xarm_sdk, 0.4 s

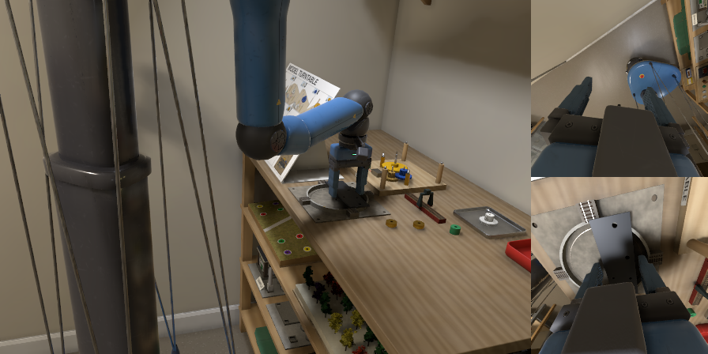R 384 -335 889, 0 0 -100, 64 -77 0, 66. L 338 416 974, 0 0 -100, 0 -100 0, 94. Base. Camera -678 -551 1367, 85 36 -39, 40 -92 4
right.set_servo_cartesian([384.0, -334.7, 889.1, 179.8, 0.1, 39.8])
right.set_gripper_position(597)
left.set_servo_cartesian([337.7, 416.2, 974.1, -179.9, 0.0, 0.0])
left.set_gripper_position(850)
base.move(0.0, 0.0, 0.0)

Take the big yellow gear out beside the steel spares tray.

right.set_servo_cartesian([409.3, -345.9, 953.2, 179.8, 0.2, 39.8])
left.set_servo_cartesian([337.8, 416.3, 974.1, -179.9, 0.0, 0.0])
base.move(-0.1, 0.0, 0.0)
